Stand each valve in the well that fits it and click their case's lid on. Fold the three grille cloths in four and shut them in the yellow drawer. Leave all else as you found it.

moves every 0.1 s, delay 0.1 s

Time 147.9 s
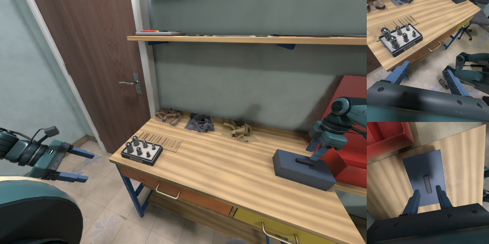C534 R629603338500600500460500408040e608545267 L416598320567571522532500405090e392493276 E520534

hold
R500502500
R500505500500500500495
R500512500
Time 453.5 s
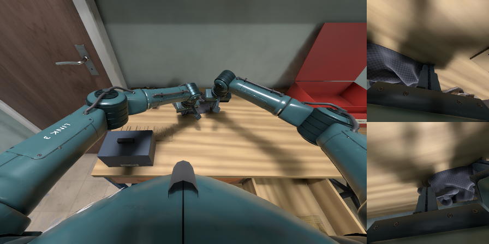C549 R540615379499591542400500499002e590564300 L501628377486590540405500468004e454556308 E500549

hold
hold
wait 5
R502499498 L500499500500501500500
R504496495 L499494498500502500500
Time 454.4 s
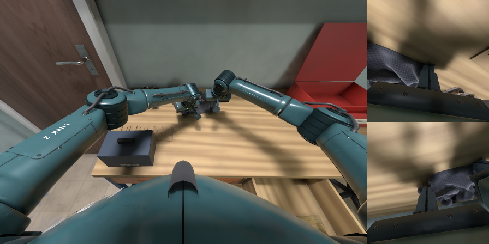C549 R540615378499591542400500499002e591564300 L501628377487591540405500468002e454556308 E500549

R507491488 L499483494500504500500
R510485482 L500473490500507500500
R512479478e523490490 L500467485500508500500
R512476476e523489489 L501466481500508500500
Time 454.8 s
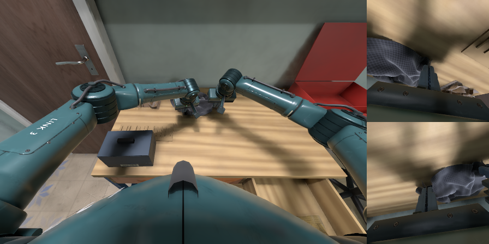C549 R544609371499590543400500499002e598561296 L501618372490590542403500477002e445550310 E500549

R512476475e521489489 L501467478500508500500
R512475476 L500467477499508500500
R512474476 L500467477499508500500
R511474476 L501467477499508500500e485480500
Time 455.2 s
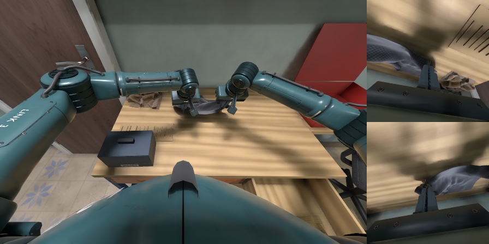C549 R549598361499590543400500499002e608557291 L501603363496590542401500489002e435543310 E500549

R510474476498500499500 L501467476499507500500e486479499
R510473477497500499500 L501467476499506500500
R508473477495500500500 L501467476497505500500
R506473476493500500500 L501469475494503500500
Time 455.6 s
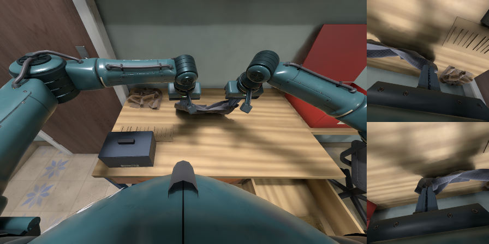C549 R553587350499592539400500499002e613553287 L502590352500591541400500498002e430535310 E500549

R505471477493500499500 L501468475493501500500
R504470477493500499500 L501468475492501501500
R505470477492501500500 L501467474492501501500e502481498
R505471477492501500500e504481499 L501468474492500500500e501481497
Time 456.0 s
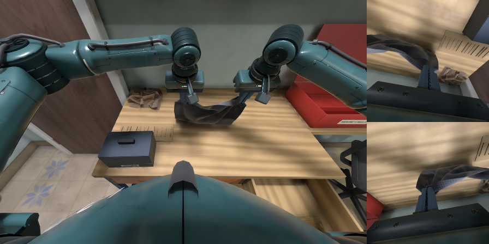C549 R555574340500596529400500499002e615547287 L502576341500595531400500500002e429528309 E500549

R504471477493500500500e507472496 L501468474492500500500
R504470477493500500500e506468495 L501468475492500500500e502490499
R505473479493500499500e505470494 L501471476492500500500e503487498
R504477482493500499500e504474494 L501475480493500500500
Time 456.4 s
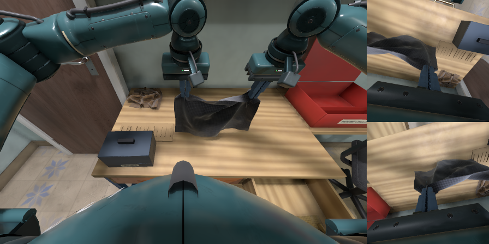C549 R557561330500598519400500499002e618534285 L503562330500598519400500499002e430521308 E500549

R502484487e502481495 L501482487496500500500
R501491493498500500500e502489496 L500490492498500500500
R501497498
R500499500499500500500 L500499500499500500500
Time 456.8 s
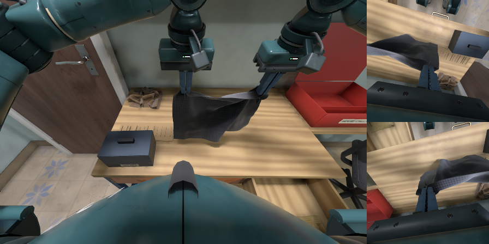C549 R558556327500599515400500499002e618528283 L503556326500599516400500499002e430518307 E500549

R500500500
hold
hold
hold
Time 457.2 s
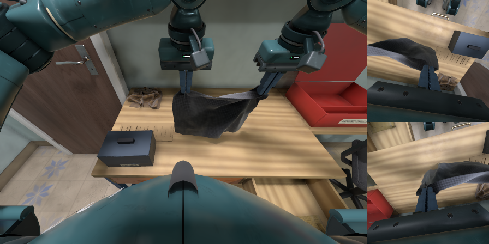C549 R558556327500599515400500499002e618528283 L503556326500599515400500499002e430518307 E500549

hold
hold
hold
hold
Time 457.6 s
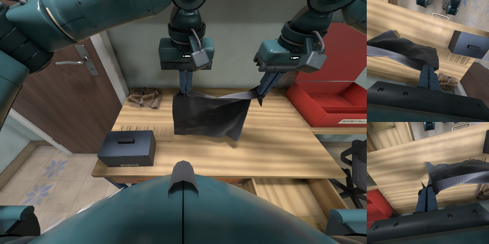C549 R558556327500599515400500499002e618528283 L503556326500599515400500499002e430518307 E500549

hold
hold
hold
hold
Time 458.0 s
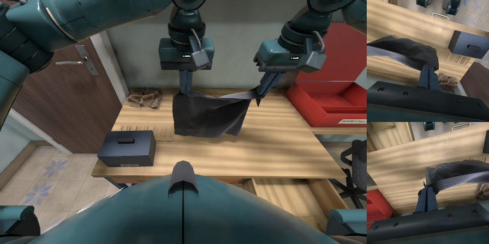C549 R558556327500599515400500499002e618528283 L503556326500599515400500499002e430518307 E500549

hold
hold
hold
hold
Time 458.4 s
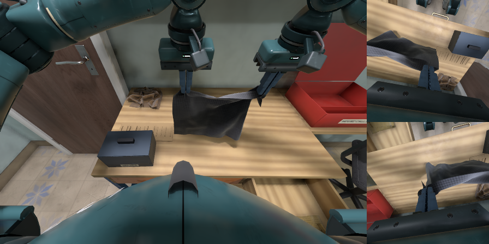C549 R558556327500599515400500499002e618528283 L503556326500599515400500499002e430518307 E500549

hold
hold
hold
hold
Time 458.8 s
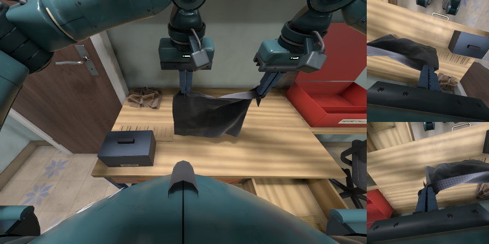C549 R558556327500599515400500499002e618528283 L503556326500599515400500499002e430518307 E500549

hold
hold
hold
hold
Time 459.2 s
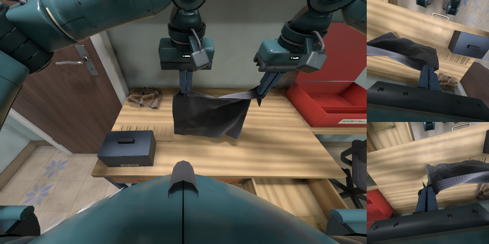C549 R558556327500599515400500499002e618528283 L503556326500599515400500499002e430518307 E500549

hold
hold
hold
hold
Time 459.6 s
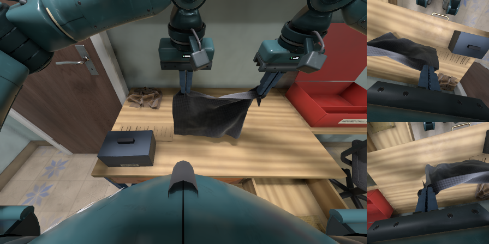C549 R558556327500599515400500499002e618528283 L503556326500599515400500499002e430518307 E500549

hold
hold
hold
hold
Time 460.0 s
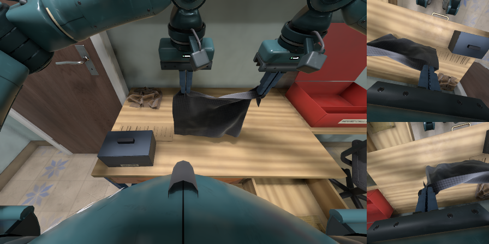C549 R558556327500599515400500499002e618528283 L503556326500599515400500499002e430518307 E500549

hold
hold
hold
hold
